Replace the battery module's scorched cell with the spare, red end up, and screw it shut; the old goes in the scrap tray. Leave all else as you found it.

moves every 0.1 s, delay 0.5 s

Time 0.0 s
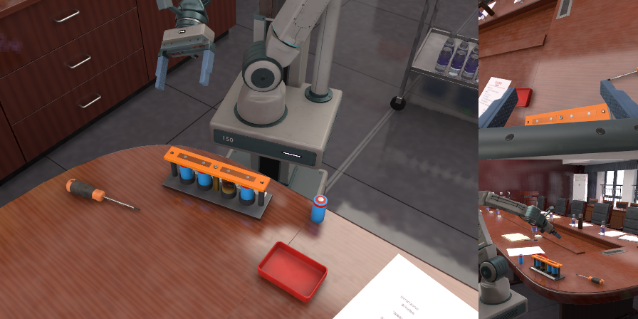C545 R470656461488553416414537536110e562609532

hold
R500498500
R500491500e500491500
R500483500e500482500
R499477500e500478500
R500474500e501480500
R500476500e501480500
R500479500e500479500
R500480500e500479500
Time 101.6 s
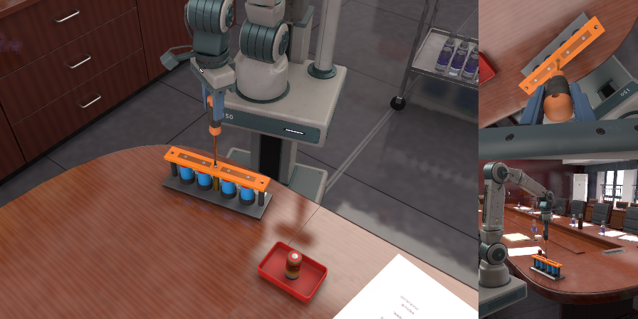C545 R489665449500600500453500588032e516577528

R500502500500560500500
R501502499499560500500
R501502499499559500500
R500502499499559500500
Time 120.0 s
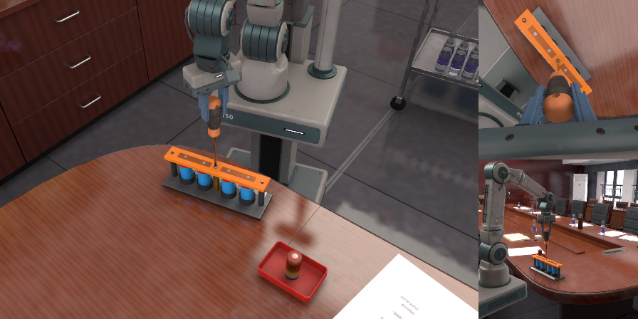C545 R489666448500600500410500456032e516577527

R500494500500479500500
R501497500500454500500
R501499500501443500500
R500500500501441500500
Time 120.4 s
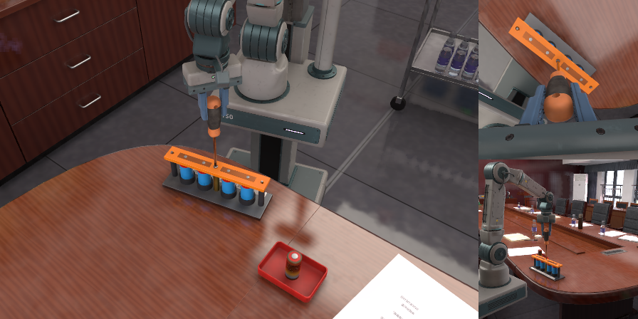C545 R489666448500600500406500467032e516577527

R500500500501440500500
R501500500501440499500
R501499500501441499500
R500499500500441500500
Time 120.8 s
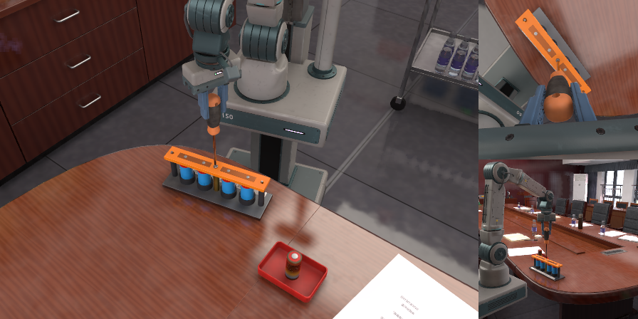C545 R489664448500600500421500438032e516577527

R500500501500441500500
R500500501501440500500
R500500501501440500500
R500500501500441500500
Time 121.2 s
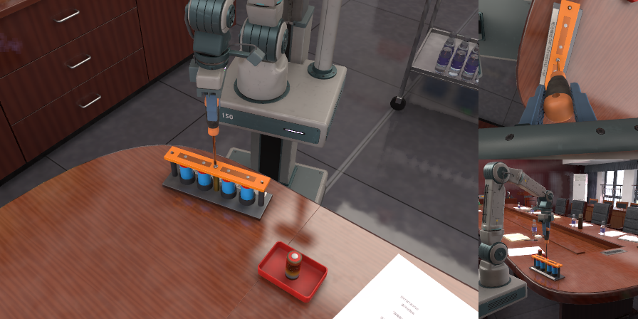C545 R489664448500600500499500400032e516577527

R500499501500441499500
R499499501501440500500
R499500500501440500500
R500500500501441500500
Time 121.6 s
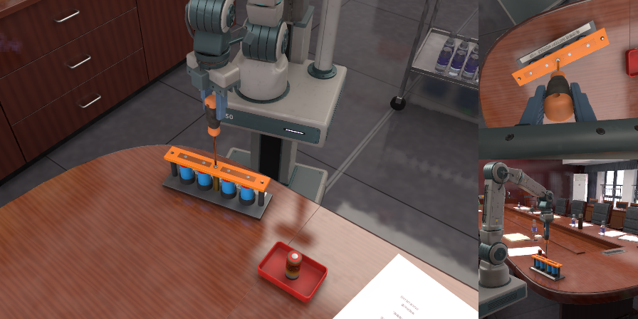C545 R489664449500600500577500436032e516577527

R499500500500441500500
R499500501500440500500
R499499501500440500500
R499499500501441500500
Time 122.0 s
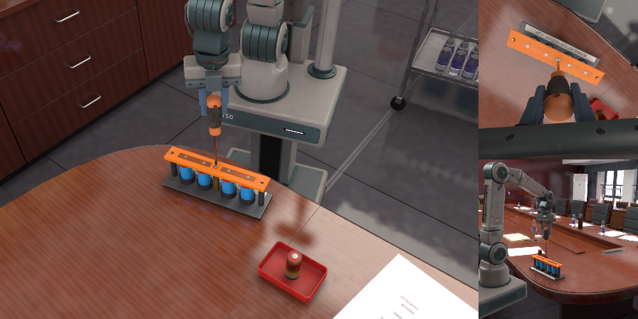C545 R489664449500600500598500520032e516577528

R499500500501441500500
R500500499500444500500
R500500500500465500500
R500500500500488500500
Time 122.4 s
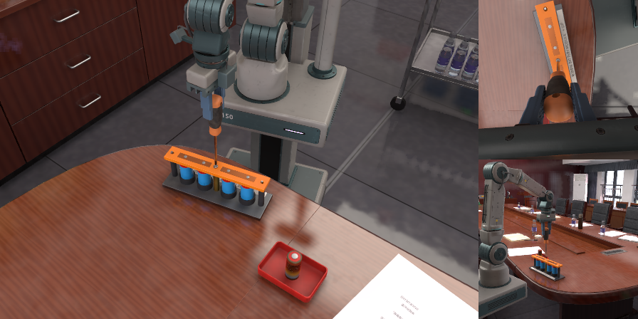C545 R489664449500600500546500589032e516577528

R500504500
R500507500500504500500
R500506500500524500500
R500503501500546500500
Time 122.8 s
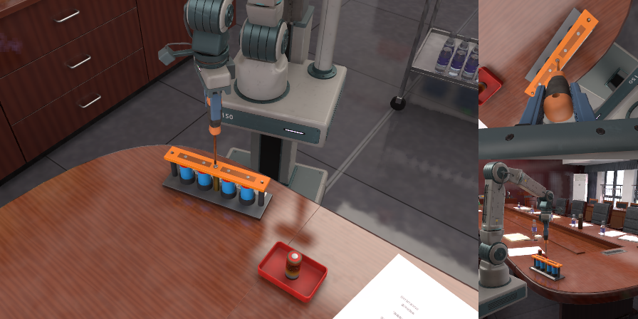C545 R489664449500600500461500592032e516577528

R500502501500556500500
R500502501500558500500
R501502500500559500500
R501502500500559500500
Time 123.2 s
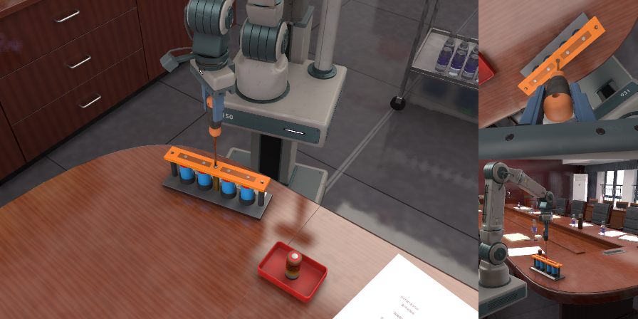C545 R489666449500600500453500588032e516577527

R501502500500559500500
R501502500500559500500
R501502499500559500500
R501502499499559500500
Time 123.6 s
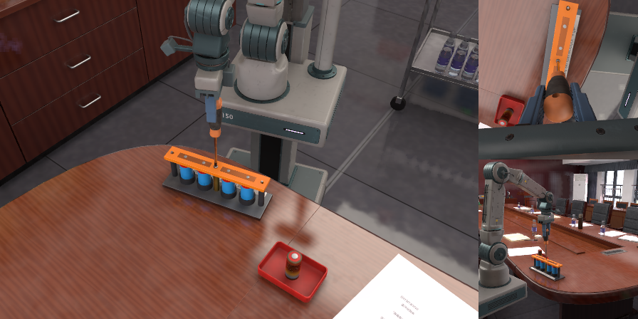C545 R489666449500600500527500596032e516577527

R500502499499559500500
R500502499499557500500
R500502499499550500500
R500502499499542500500
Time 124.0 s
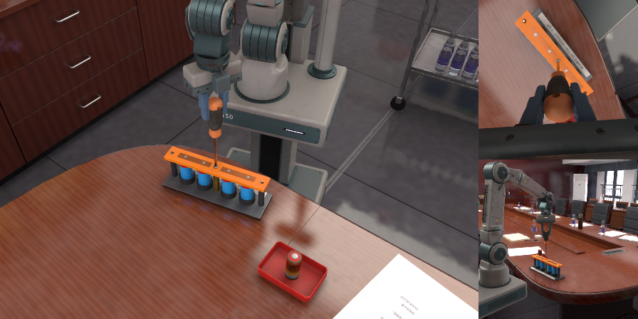C545 R489666449500600500591500541032e516577527

R500502499499539500500
R500502499500538500500
R500502499500537500500
R499502499499537500500
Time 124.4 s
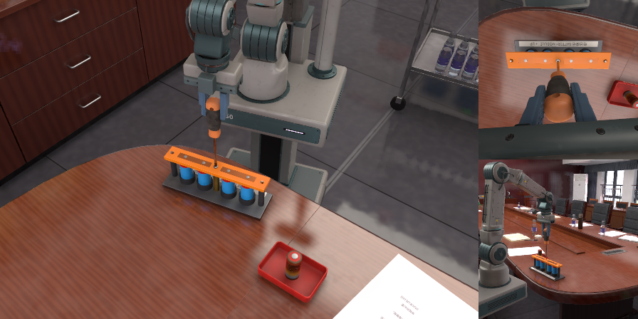C545 R489666449500600500590500457032e516577527

R499502499499538500500
R499502499499537500500
R500502499499528500500
R500500500500493500500
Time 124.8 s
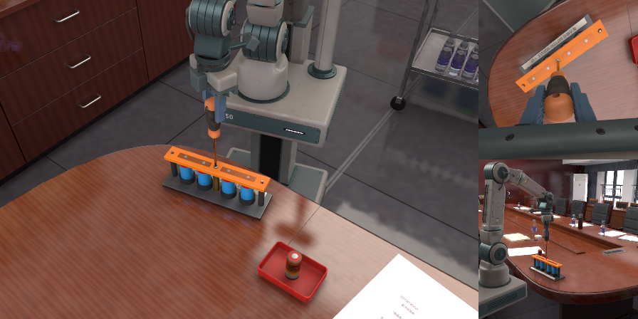C545 R489666449500600500550500413032e516577527

hold
hold
hold
hold
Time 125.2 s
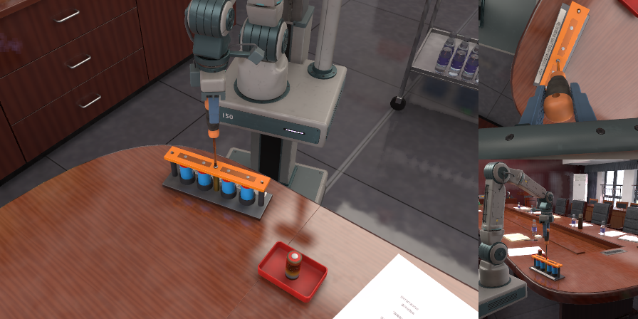C545 R489666448500600500498500400032e516577527

R500501500500510500500
R500501499500519500500
R500501499500523500500
R500501500500522500500
R500501500499514500500
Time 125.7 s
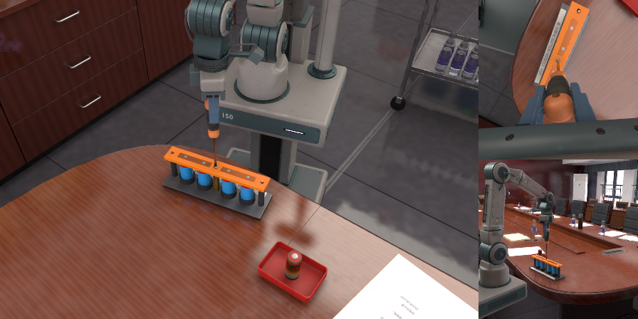C545 R489666449500600500504500400032e516577527

R500501500499506500500
hold
hold
R500497500500500500500
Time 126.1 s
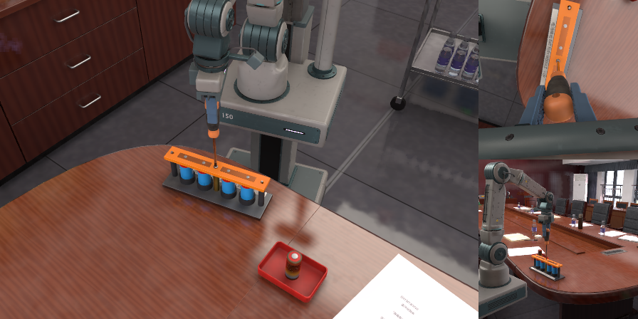C545 R489666448500600501482501402032e516577526

R499492500500498500500
R496484500499497499500
R490482500499498496500
R474486499498500491500
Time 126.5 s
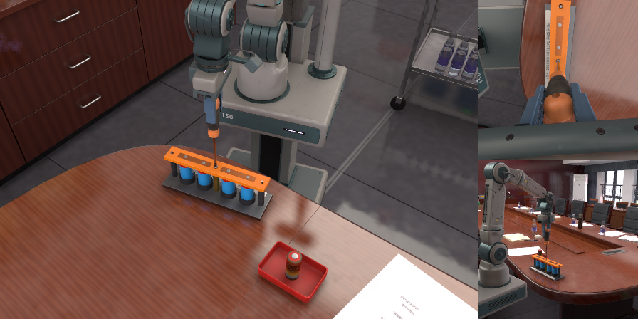C545 R489666448500600500471500404032e516577527

R458492498497502486500
R449498499495503483500
R447503499495503482500
R448508499495503483500
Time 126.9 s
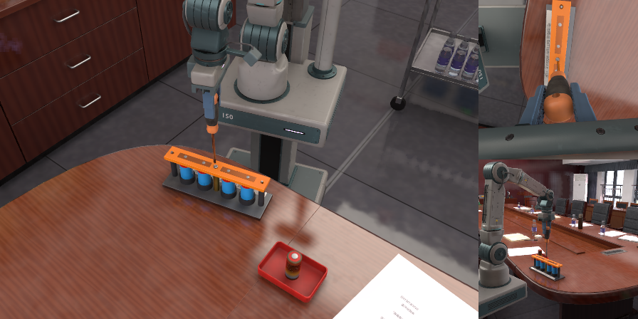C545 R488662448501600499474500403032e516577528

R450512498495502483500
R452516498495502484500
R453521498495503485500
R455526498495503485500
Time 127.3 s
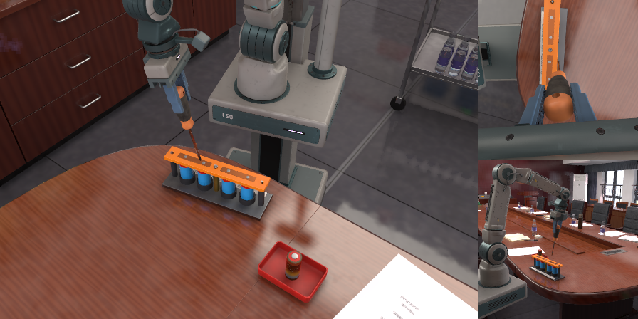C545 R470659448523597493471500404032e510578521

R457530499495502486500
R459535498495502487500
R460538498495503487500
R461539498495503487500
